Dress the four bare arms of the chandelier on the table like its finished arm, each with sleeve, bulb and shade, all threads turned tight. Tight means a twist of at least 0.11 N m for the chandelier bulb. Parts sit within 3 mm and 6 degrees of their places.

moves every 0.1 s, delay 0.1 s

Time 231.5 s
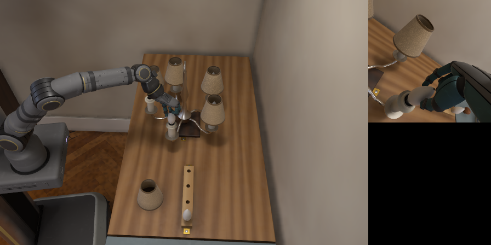C550 R488735461501600502593500463011t506522605i519554605m505538559e392681432

Ri496490497
Rt503500499i497502500
Rt501497499i498504500
Rt500496500i500505500
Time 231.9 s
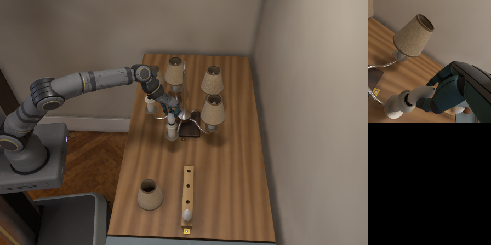C550 R488735461501600502593500463015t511520605i512556605m505538559e392681432

Rt497498500i503504500
Rt491500500i509501500
Rt486505500i513496500
Rt486507500i513493500
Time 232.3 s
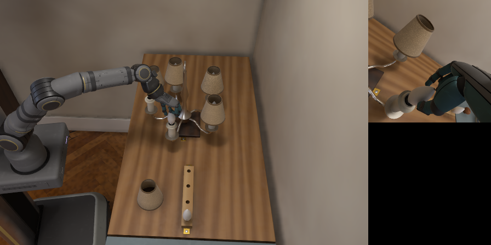C550 R488735462501600502593500463019t509517604i516560605m505538559e392681432

Rt493509500i507492500
Rt502511500i500490499
Rt509513499i494488497
Rt510512499i493488497
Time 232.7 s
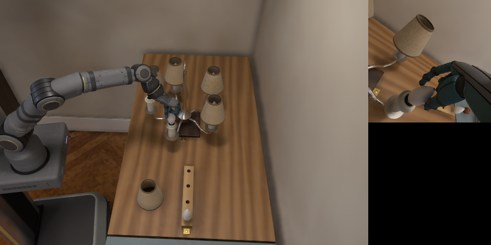C550 R488735462501600502593500463005t498527605i526550605m505538559e392681432

Rt511507499i495492497
Ri495492497
Rt511506499i494493497
Rt511507498i493493496
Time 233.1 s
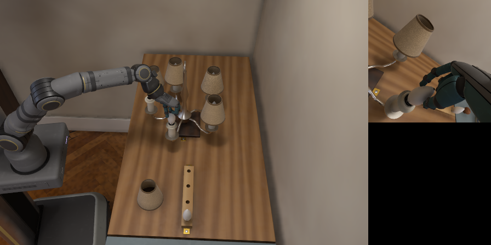C550 R488735461501600502593500463005t500527605i525550605m505538559e392681432

Rt512508497i493492496
Rt512510497i494491496
Rt511511497i495491497
Rt510512497i496490497
